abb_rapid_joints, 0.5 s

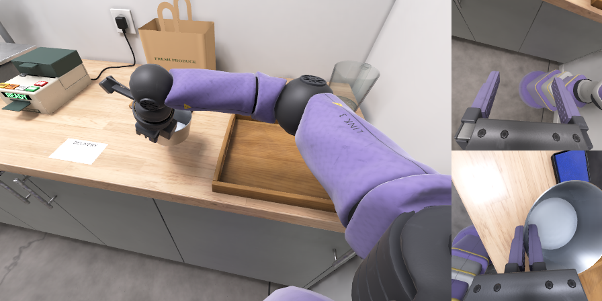R joints 85 35 -80 93 -120 78 21, 478 -104 96, 47 3 -88, 53 -80 26, 5. L joints -11 53 63 121 -71 105 -19, 246 305 188, 47 -56 -68, -65 -75 16, 68. Torso joints 395. Camera 105 -43 408, 57 -39 -72, -56 -83 0
T_ROB_R: MoveAbsJ [84.8,35.3,-79.6,92.5,-120.0,78.1,20.8], vmax, fine, tool0;
T_ROB_R: g_MoveTo 4.6;
T_ROB_L: MoveAbsJ [-11.2,53.2,62.9,121.1,-71.4,105.4,-18.7], vmax, fine, tool0;
T_ROB_L: g_MoveTo 68.0;
Set_torso [394.5];

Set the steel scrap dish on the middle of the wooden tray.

T_ROB_R: MoveAbsJ [83.1,47.6,-78.6,106.6,-122.9,85.4,37.4], vmax, fine, tool0;
T_ROB_R: g_MoveTo 0.0;
